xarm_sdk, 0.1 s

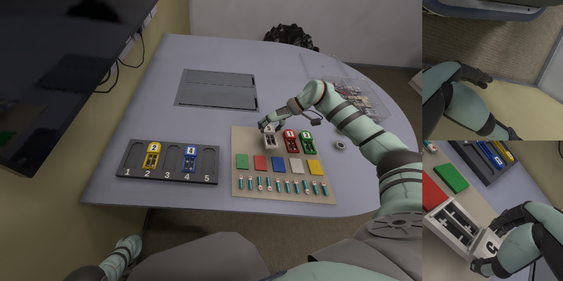R 476 -391 821, 0 1 -100, 29 96 1, 40, tips 12 13 104, 18 65 105, 4 66 105. L 109 304 469, -80 60 -5, 9 19 98, 81, tips 13 10 103, 18 -89 104, 3 -90 105. Base. Head -17 46. Camera 151 -26 1326, 54 -20 -81, -29 -96 5
right.set_servo_cartesian([476.1, -391.1, 820.5, 179.6, 0.0, 162.9])
right.set_gripper_position(422)
right.move_thumb(12.4, 13.1, 104.4)
right.move_index(18.2, 65.4, 105.2)
right.move_middle(3.5, 66.0, 105.4)
left.set_servo_cartesian([108.6, 303.9, 468.6, 93.0, -11.9, -127.9])
left.set_gripper_position(850)
left.move_thumb(12.8, 10.3, 103.3)
left.move_index(17.8, -89.0, 104.3)
left.move_middle(3.5, -89.5, 105.3)
base.move(0.0, 0.0, 0.0)
head.move(-17.2, 45.8)

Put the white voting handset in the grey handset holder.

right.set_servo_cartesian([472.1, -348.5, 820.0, 178.5, 0.2, 162.4])
right.set_gripper_position(265)
right.move_thumb(14.9, 43.3, 96.3)
right.move_index(17.5, 45.1, 100.2)
right.move_middle(3.6, 54.7, 102.8)
left.set_servo_cartesian([108.7, 304.1, 468.4, 93.0, -11.9, -127.8])
